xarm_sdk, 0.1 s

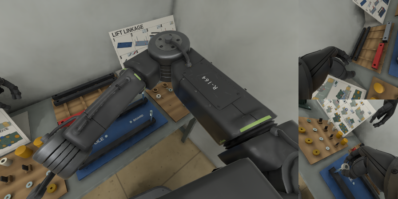R 325 156 121, 0 0 -100, 82 57 0, 17, tips 12 22 104, 20 51 105, 5 52 105, -8 36 48, -19 34 44. L 516 290 223, 0 0 -100, -95 32 0, 27, tips 12 -19 105, 20 -59 105, 6 -59 106, -8 -34 55, -17 -32 50. Base. Head -20 50. Camera 126 -24 538, 60 -22 -76, -34 -94 0
right.set_servo_cartesian([325.0, 156.0, 121.0, 179.8, -0.1, 125.0])
right.set_gripper_position(177)
right.move_thumb(12.3, 22.2, 104.4)
right.move_index(20.0, 51.1, 105.2)
right.move_middle(4.7, 52.0, 105.1)
right.move_ring(-8.4, 36.0, 47.6)
right.move_little(-18.5, 34.3, 43.7)
left.set_servo_cartesian([515.8, 289.9, 223.2, -179.8, -0.2, -108.8])
left.set_gripper_position(284)
left.move_thumb(12.3, -19.4, 104.6)
left.move_index(20.0, -59.1, 105.4)
left.move_middle(5.7, -58.8, 105.5)
left.move_ring(-7.9, -34.1, 55.2)
left.move_little(-17.5, -32.4, 50.0)
base.move(0.0, 0.0, 0.0)
head.move(-20.2, 49.8)

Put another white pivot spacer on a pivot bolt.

right.set_servo_cartesian([325.7, 156.2, 120.4, 179.8, -0.1, 125.0])
right.set_gripper_position(15)
right.move_thumb(12.0, 29.9, 102.5)
right.move_index(19.6, 48.1, 104.5)
right.move_middle(5.2, 46.8, 102.9)
right.move_ring(-8.4, 36.0, 47.0)
right.move_little(-18.3, 34.3, 43.9)
left.set_servo_cartesian([515.7, 289.8, 223.3, -179.9, -0.2, -108.8])
left.set_gripper_position(283)
left.move_thumb(12.5, -19.2, 104.6)
left.move_middle(5.7, -58.1, 105.5)
left.move_ring(-7.9, -34.3, 54.7)
left.move_little(-17.3, -32.3, 50.0)
